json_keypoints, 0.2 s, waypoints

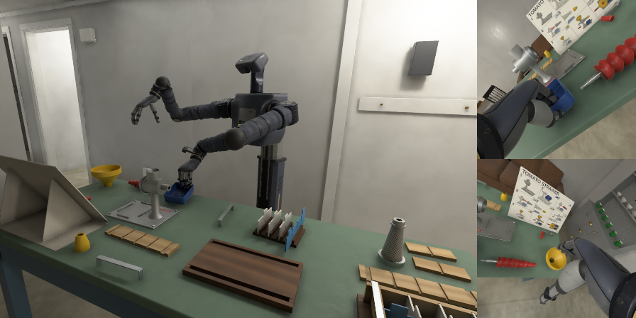R 537 -305 342, 0 0 -100, 100 0 0, 96, tips 15 -12 123, 21 106 124, 4 106 125, -13 107 122, -28 104 102. L 480 -55 54, 19 9 -98, -93 -31 -21, 0, tips 16 -38 124, 21 -54 125, 4 -50 125, -13 -48 122, -28 -50 110. Base. Camera 1055 938 487, -66 -70 -25, -73 68 3
{"right": {"points": [536.9, -305.1, 462.4, 478.8, -305.1, 342.5, 594.8, -305.1, 342.4], "thumb": [14.9, -12.0, 123.1], "index": [21.1, 105.6, 124.2], "middle": [3.9, 106.3, 125.3], "ring": [-12.6, 106.7, 121.6], "little": [-28.2, 104.3, 102.2]}, "left": {"points": [457.2, -66.2, 171.3, 470.4, -58.4, 51.8, 488.9, -52.1, 56.0], "thumb": [15.8, -38.3, 123.6], "index": [20.5, -53.6, 125.3], "middle": [3.6, -50.1, 124.9], "ring": [-12.9, -47.8, 122.0], "little": [-27.8, -49.6, 109.7]}, "base": [0.0, 0.0, 0.000]}

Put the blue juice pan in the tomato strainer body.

{"right": {"points": [536.4, -304.8, 462.4, 478.3, -304.9, 342.4, 594.3, -304.8, 342.4]}, "left": {"points": [493.5, -73.8, 201.5, 506.8, -65.9, 82.1, 525.3, -59.5, 86.2], "thumb": [16.5, -51.5, 119.1], "index": [20.1, -44.4, 122.3], "middle": [3.9, -45.3, 123.1], "ring": [-12.4, -47.2, 121.8], "little": [-27.6, -49.4, 109.6]}}
